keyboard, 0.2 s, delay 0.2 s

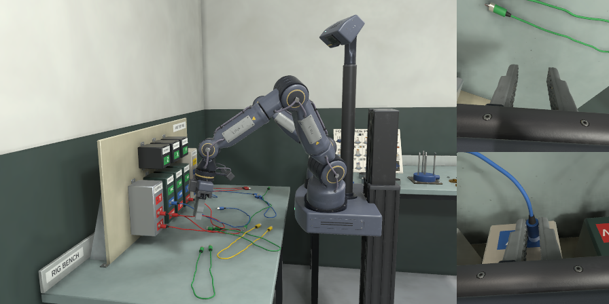R -154 497 1834, -33 94 7, -20 0 -98, 13. L -111 410 1216, -21 98 -5, 23 0 -97, 34. Base. Camera 574, 0 16 99, 100 2 0

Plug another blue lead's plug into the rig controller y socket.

R> d4 f1 s1 x13 L> a1
